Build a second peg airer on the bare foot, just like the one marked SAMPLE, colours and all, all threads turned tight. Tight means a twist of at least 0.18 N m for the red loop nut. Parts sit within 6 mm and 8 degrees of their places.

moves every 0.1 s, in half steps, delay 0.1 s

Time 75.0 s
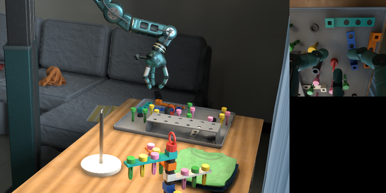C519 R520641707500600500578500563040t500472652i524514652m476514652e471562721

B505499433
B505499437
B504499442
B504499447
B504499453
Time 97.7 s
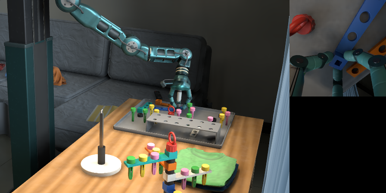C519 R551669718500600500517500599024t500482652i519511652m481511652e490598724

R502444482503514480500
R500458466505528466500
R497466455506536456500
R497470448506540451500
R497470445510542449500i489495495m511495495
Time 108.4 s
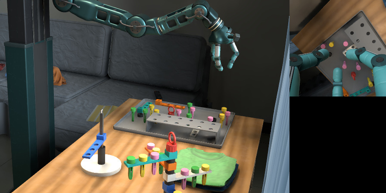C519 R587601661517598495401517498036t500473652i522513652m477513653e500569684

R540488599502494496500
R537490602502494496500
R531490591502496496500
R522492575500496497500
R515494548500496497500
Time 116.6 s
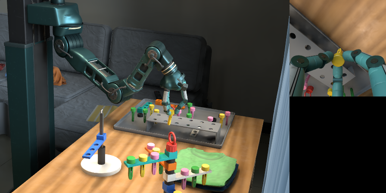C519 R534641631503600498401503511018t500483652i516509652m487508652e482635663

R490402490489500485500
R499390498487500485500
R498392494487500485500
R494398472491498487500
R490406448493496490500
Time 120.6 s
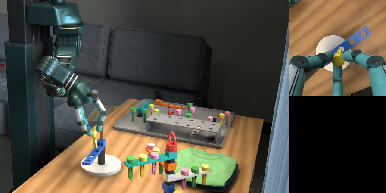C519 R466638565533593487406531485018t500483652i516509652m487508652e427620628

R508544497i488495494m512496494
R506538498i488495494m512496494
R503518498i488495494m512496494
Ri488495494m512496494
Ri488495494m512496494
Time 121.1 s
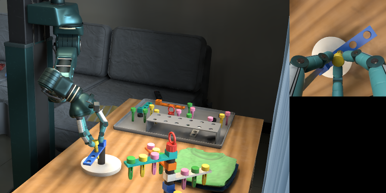C519 R468646564533593487406531485018t500483652i516509652m487508652e428624629

Ri488495494m512496494
R500500500t500504498i494497497m506498497
R500502500t500499500i499500500m501500500
Ri501500500m499500500
Rt500499500i501501500m499501500
R500498500t500498500i502501500m498501500
R498494501t500497500i502501500m498501500
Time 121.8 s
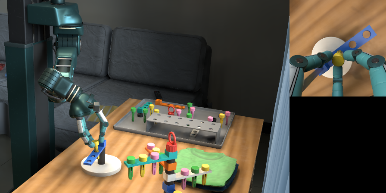C519 R468646564533593487406531485022t500481653i518510653m485509652e428624629

R497478502t500493500i506503500m492504500
R497456502i504502500
R497430502
R497408502
R498394501
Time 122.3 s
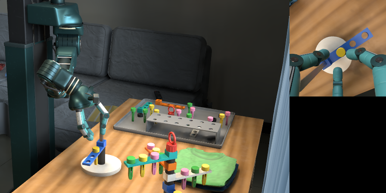C519 R467637565533593487406531485036t500474653i523513653m478513652e427619628

R500388500
R514398505498496501500
R535418511498492501500
R565456517498488504500
R589496524498486504500
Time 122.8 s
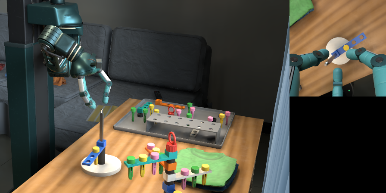C519 R470611566533594487407530482036t500473653i523513653m477513652e429597626

R602524532496482505500
R604532538496480505500
R601530540495480504500
R599528544495482504500
R598528550495482504500
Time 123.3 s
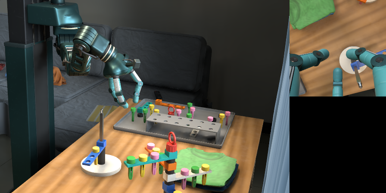C519 R496615574531595490410526466036t500473653i523513653m477513652e446599629

R596528554495482504500
R594530558497480502500
R591528560497480502500
R587530563495482504500
R587530565495482504500
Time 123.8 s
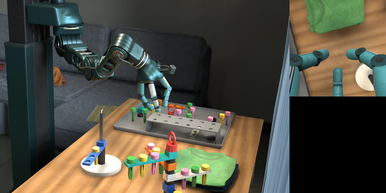C519 R521623589529595491416521450036t500473653i523513653m477513652e462604636

R585528569495482504500
R580528573495482504500
R578528577496480501500
R577528580496480501500
R574530582494482502500
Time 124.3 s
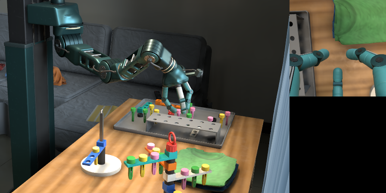C519 R543630608528596491426516435036t500473653i523513653m477513652e476609646

R570528583494482502500
R565528586496482501500
R562528589496482501500
R561528591494482502500
R558528594494482502500
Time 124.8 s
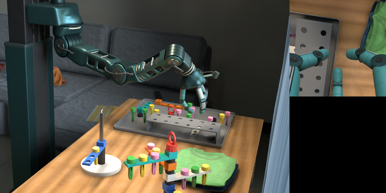C519 R562638630527596491437511423036t500473653i523513653m477513652e488613659

R553528597496482501500
R550528597496482501500
R543526590496482501500
R534522577497486500500
R522514551497490500500
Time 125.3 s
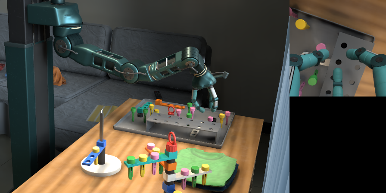C519 R576646656527596491451506413036t500473653i523513653m477513652e497615673

R509506523
hold
hold
R499520498
R500542500
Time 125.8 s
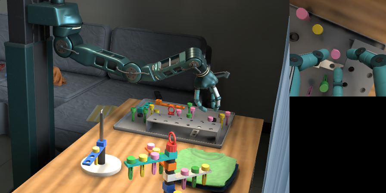C519 R579648662528596491455505411036t500473653i523513653m477513652e498616677

R500554500
R500550500
R500532500
hold
hold
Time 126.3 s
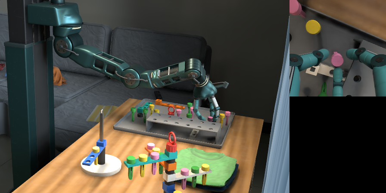C519 R579659662528596491455505411036t500473653i523513653m477513652e497623677

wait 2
Rt500503500i497498500m502499500
Rt500505500i495497500m504498500
Rt500505500m504498500
Rt500505500i495497500m504497500
Rt500505500i495497500m504497500
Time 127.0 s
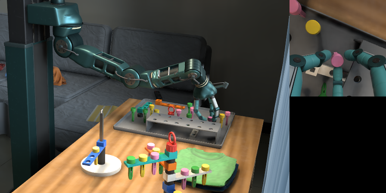C519 R579659662528596491455505411027t500478653i518511653m480511652e497623677

Rt500505500i495497500m504497500
Rt500505500i495497500m505497500
Rt500503499i496498498m504498498
Rt500506497i492495495m508496496
Rt500509495i488493492m512493493
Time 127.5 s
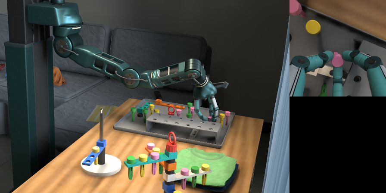C519 R579659662528596491455505411020t500482653i515509653m483510653e497622677

Ri489494494m511494494
hold
hold
R500470500
R500440497
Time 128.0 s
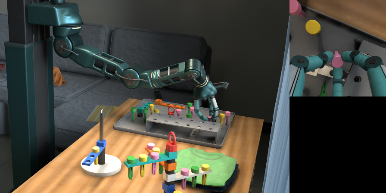C519 R579659662528596491455505411018t500483652i514508652m484509652e497623677

R497416482500504497500
R493412460499508496500
R489420434498512494500
R484436413499514491500
R481446402497516490500
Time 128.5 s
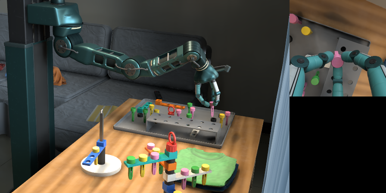C519 R577638652531595489449506414018t500483652i514508652m484509652e497611673

R478446402497516490500
R472448404496516491500
R468450405496516491500
R464454405496518491500
R461454405495518489500
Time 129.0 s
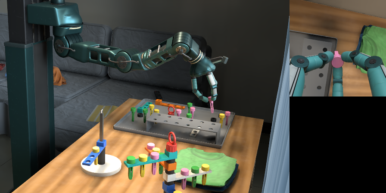C519 R570624626537591481438509422018t500483652i514508652m484509652e491601660

R454460405495518489500
R448462407494516492500
R443468411495516494500
R438472411495518494500
R432478413496518495500i491495495m510493494
